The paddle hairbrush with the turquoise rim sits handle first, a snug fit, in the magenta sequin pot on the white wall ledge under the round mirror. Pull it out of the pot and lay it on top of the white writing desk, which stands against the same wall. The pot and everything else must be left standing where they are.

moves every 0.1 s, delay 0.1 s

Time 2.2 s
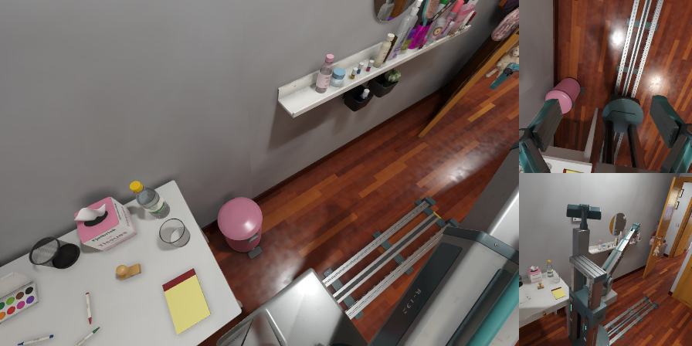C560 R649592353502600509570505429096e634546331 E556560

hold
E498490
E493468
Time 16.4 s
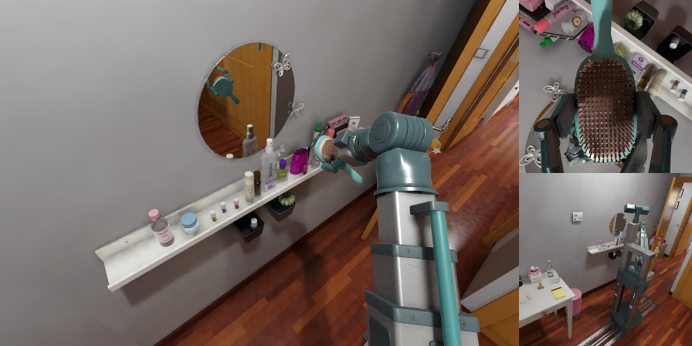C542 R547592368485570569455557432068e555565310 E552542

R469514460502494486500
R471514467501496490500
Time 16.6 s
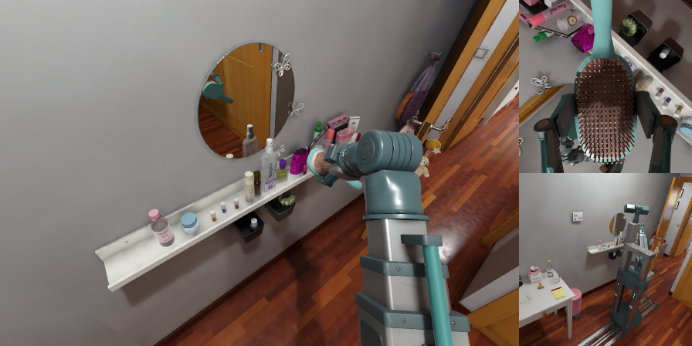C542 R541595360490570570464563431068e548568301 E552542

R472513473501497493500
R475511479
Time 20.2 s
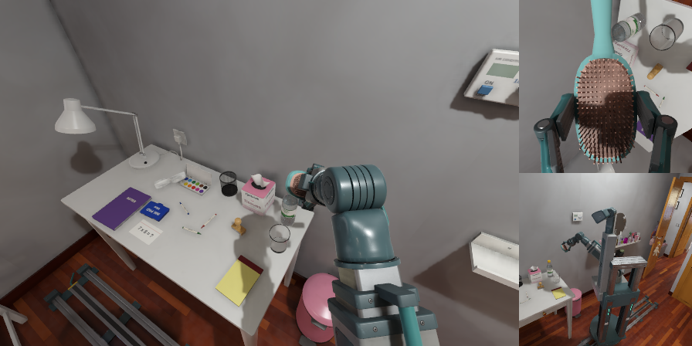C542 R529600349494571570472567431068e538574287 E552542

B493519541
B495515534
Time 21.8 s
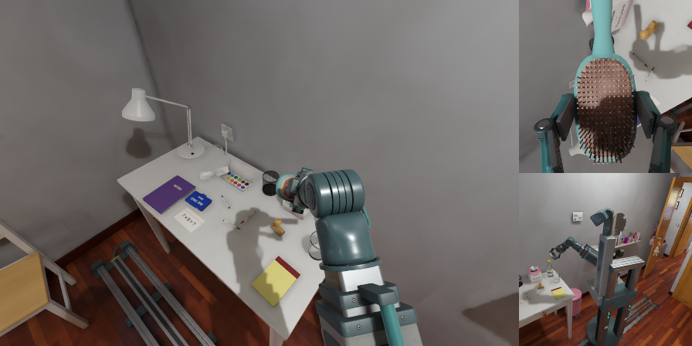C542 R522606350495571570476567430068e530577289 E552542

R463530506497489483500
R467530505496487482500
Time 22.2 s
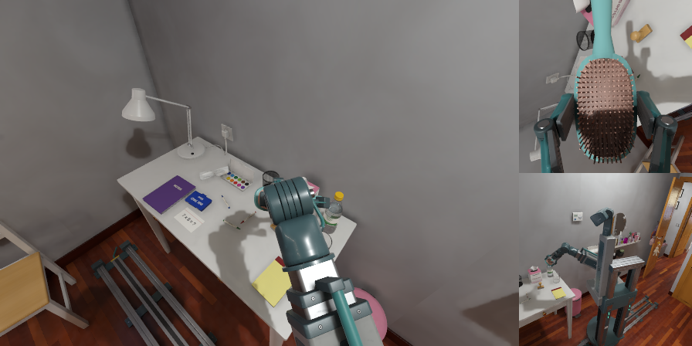C542 R509617352501575566500566425068e517584293 E552542

R472531505494486483500
R474532504494486483500
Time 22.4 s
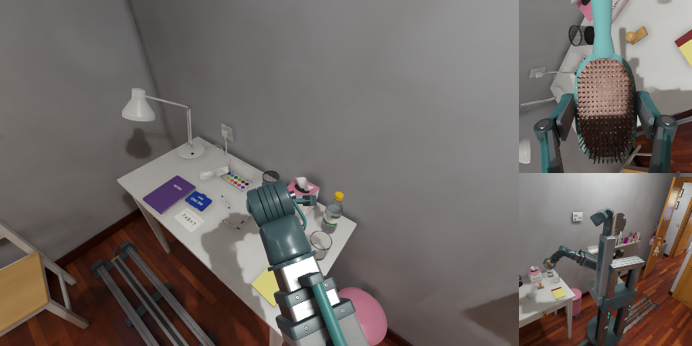C542 R503623353504577563517562423068e509589296 E552542

R475534504494486483500
R476535503493485484500
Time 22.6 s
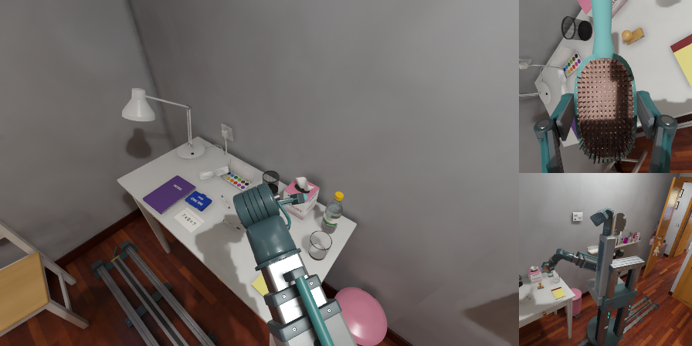C542 R499628354506579561527558423068e506591297 E552542

R477536503492485484500
R479537503492485485500
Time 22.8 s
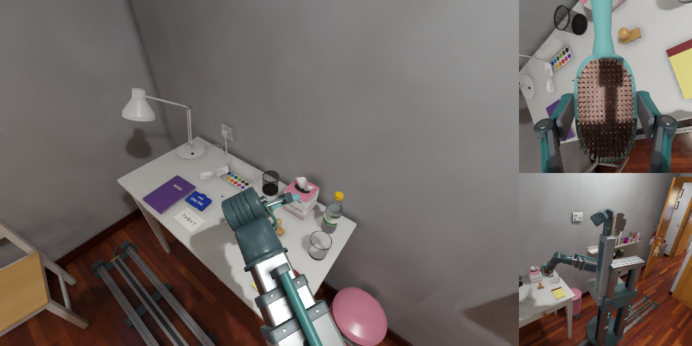C542 R494636355510581558542549424068e499597300 E552542

R480537503492485485500
R482538502492484486500
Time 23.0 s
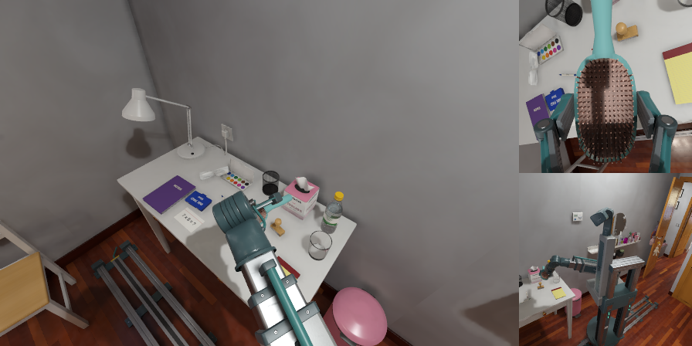C542 R491641355512582556551543426068e497599302 E552542

R483539502491484487500
R485541502491483487500
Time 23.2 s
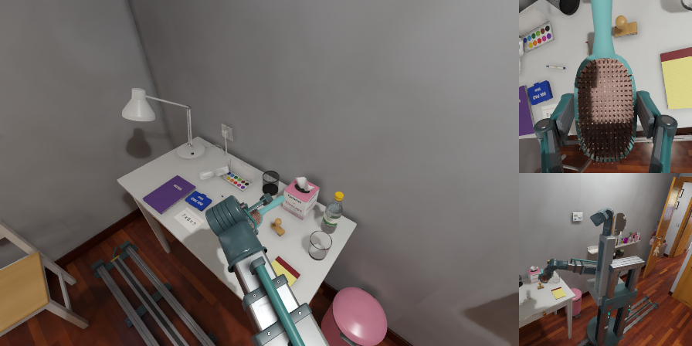C542 R487650356514584552564532430068e491606305 E552542

R486542502490483487500
R488542502490483488500
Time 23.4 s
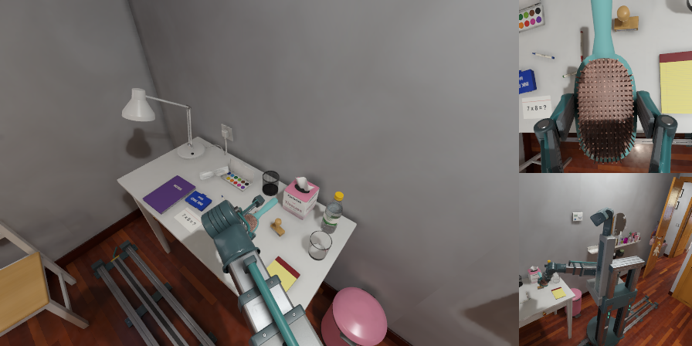C542 R485658356516586548574522436068e488612307 E552542

R490543501490483489500
R491549501491483490500
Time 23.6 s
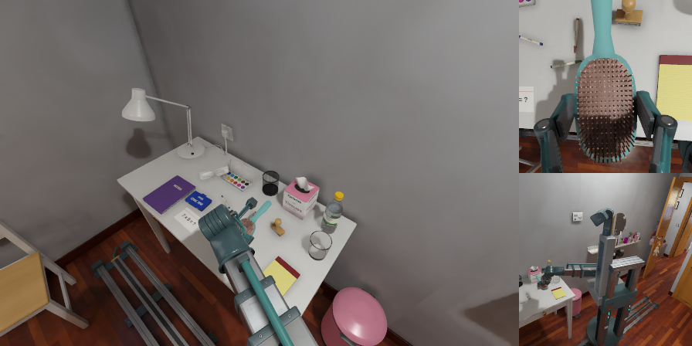C542 R483665357517588545581513443068e485617310 E552542

R491555500491484491500
R493560500493488493500
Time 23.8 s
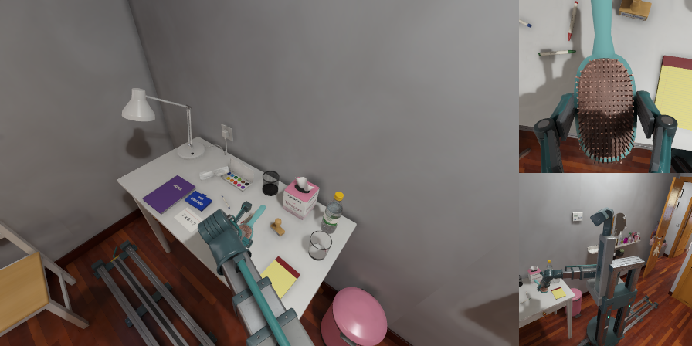C542 R481675357518589542587505451068e484625312 E552542

R494561500495492496500
R497557500498496498500
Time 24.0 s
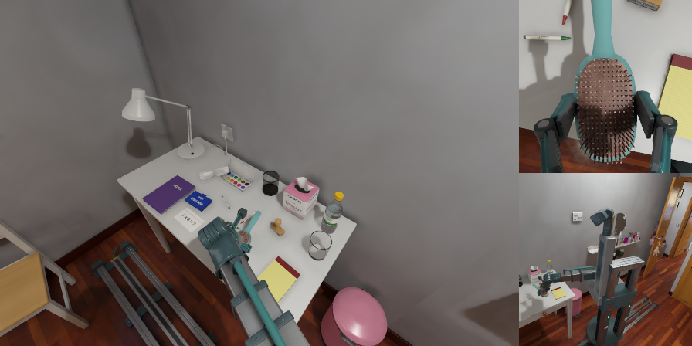C542 R480683357519590540590501456068e483629312 E552542

R498550500
R499540500
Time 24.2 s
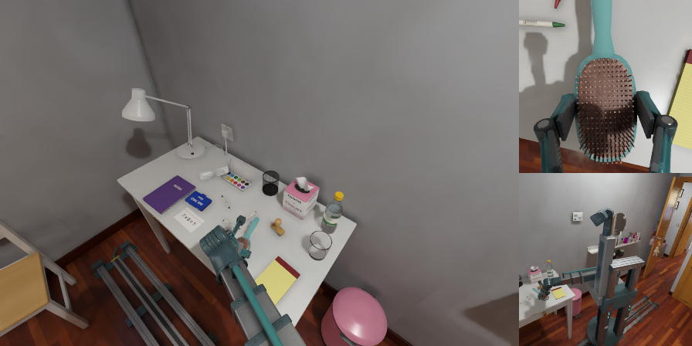C542 R480694357519590539591499458068e482638313 E552542

R500531500
R500523500
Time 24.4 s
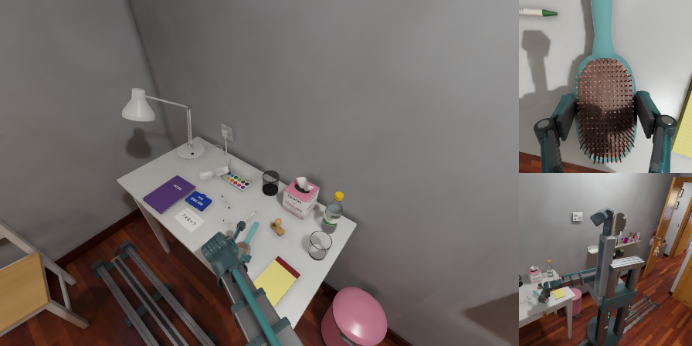C542 R479701357519590539591499458068e481644313 E552542

R500517500
R500510500
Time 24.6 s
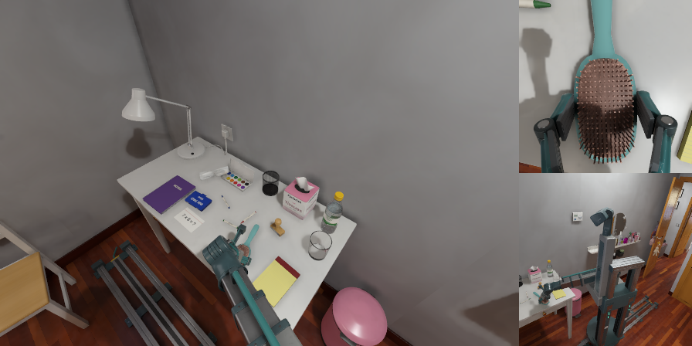C542 R480705357519590539591500458068e481648313 E552542

hold
hold
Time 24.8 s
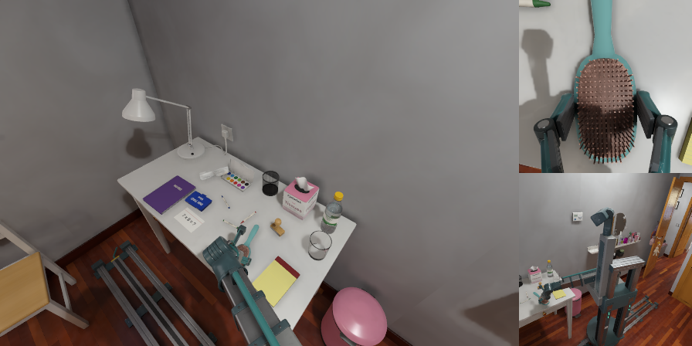C542 R479705357519590540591500458068e481649314 E552542

R500504500
R500501500499500500518
R500500500
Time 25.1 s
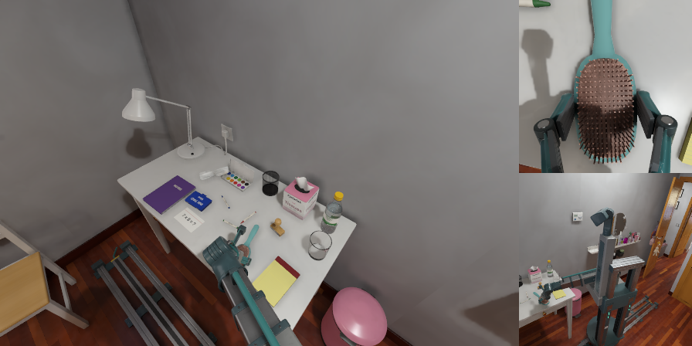C542 R479705357519590540591500458068e481649313 E552542

hold
hold
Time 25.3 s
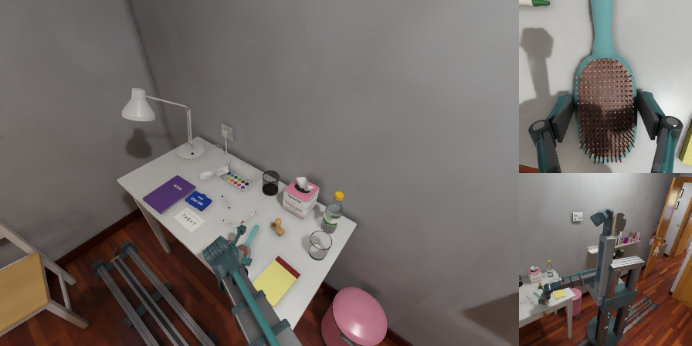C542 R480705357519590539591500458085e482649313 E552542

hold
hold
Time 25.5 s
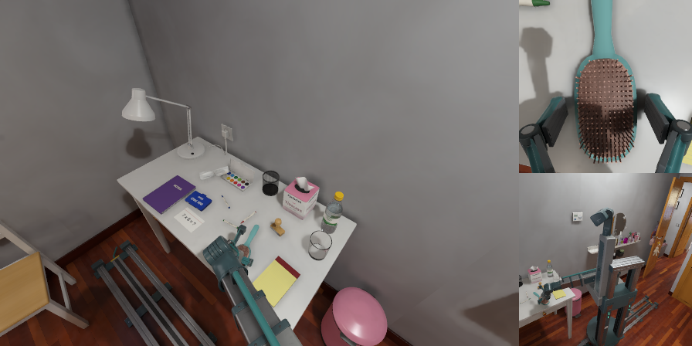C542 R479705357519590539591500458086e481649313 E552542

R500499500
R500491500
R500482499500500500510
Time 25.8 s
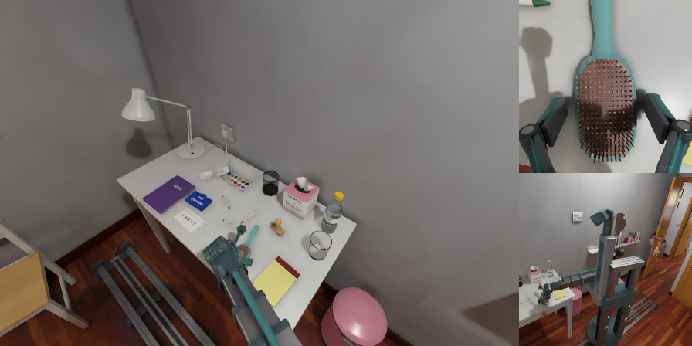C542 R479705357519590539591500458086e481649313 E552542

R501472498
R501465497
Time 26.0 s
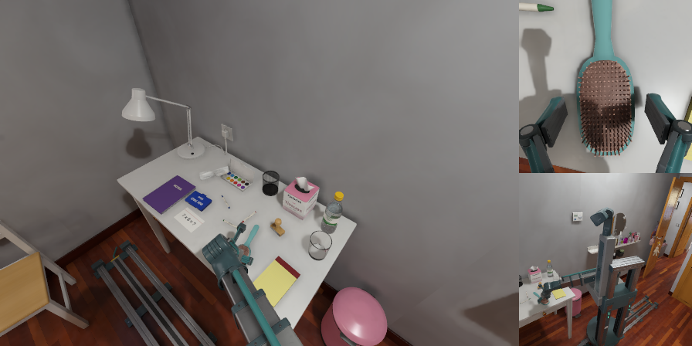C542 R479701357519590539591500458090e482647313 E552542

R502459495
R503456493
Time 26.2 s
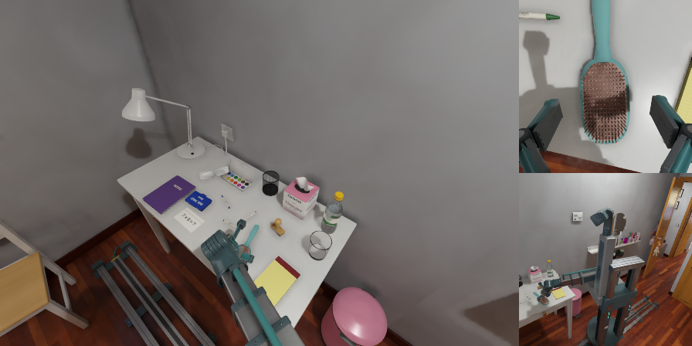C542 R480692356519590539591500458096e482639312 E552542

R503458491
R504462490
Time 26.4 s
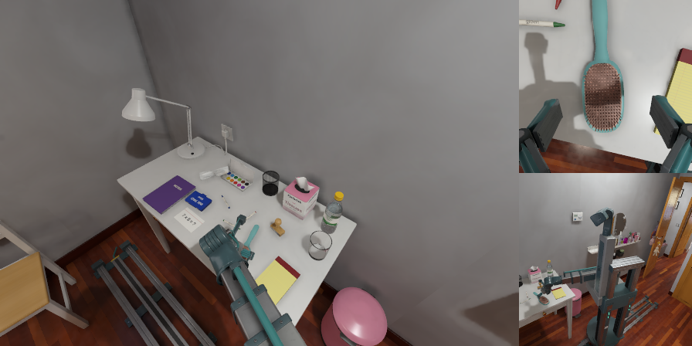C542 R480684354518590539591500458096e483632311 E552542

R504470490
R504477491
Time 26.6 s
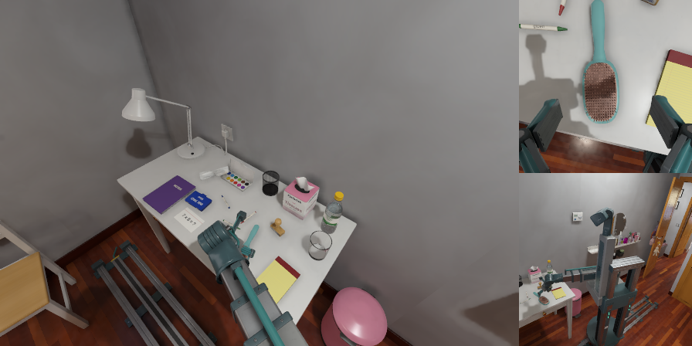C542 R481678352519590539591500458096e484627309 E552542

R502486494
hold
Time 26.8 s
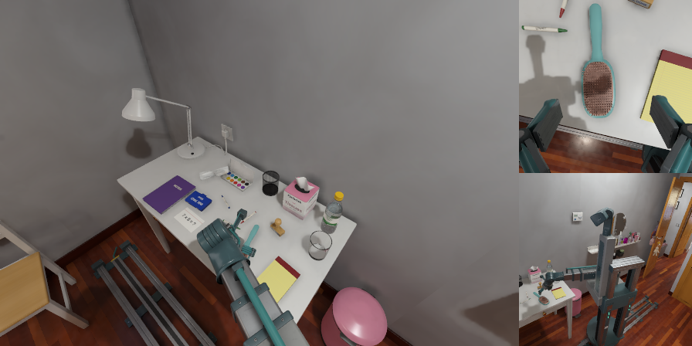C542 R482675351519590539591500458096e484624307 E552542

hold
hold
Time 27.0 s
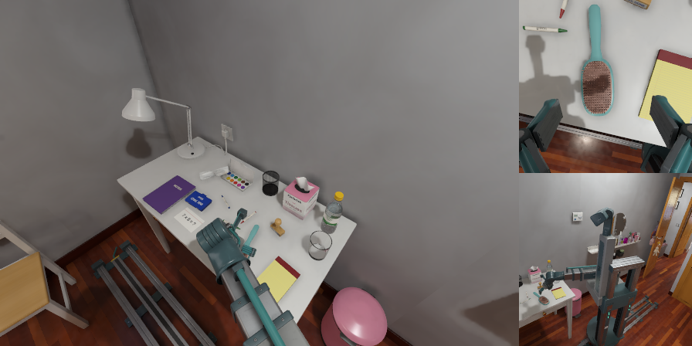C542 R482675351519590539591500458096e484624307 E552542

hold
hold
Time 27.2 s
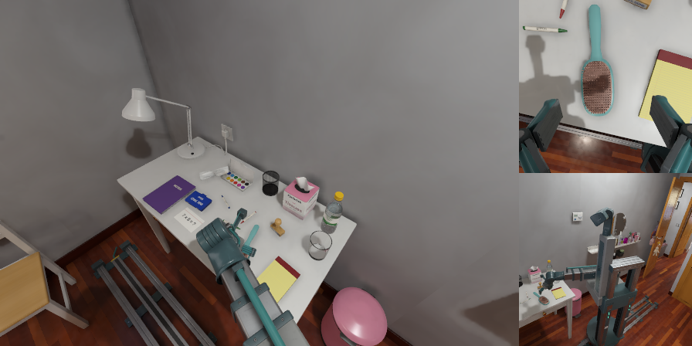C542 R482675351519590539591500458096e484624307 E552542

hold
hold
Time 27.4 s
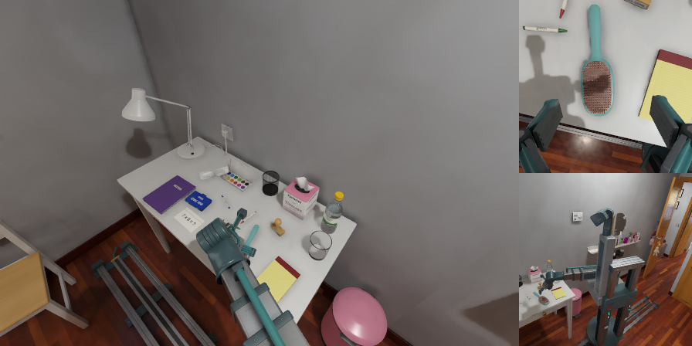C542 R482675351519590539591500458096e484624307 E552542

hold
hold
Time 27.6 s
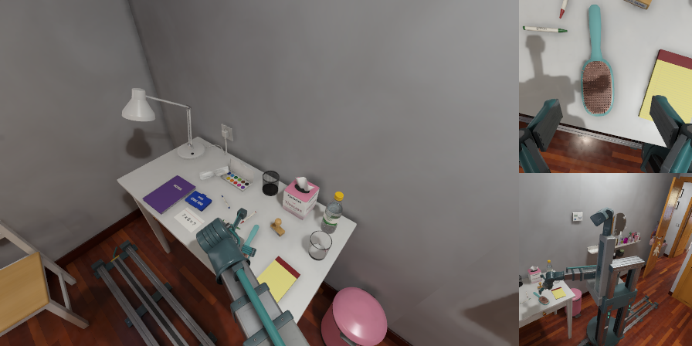C542 R482675351519590539591500458096e484624307 E552542

done
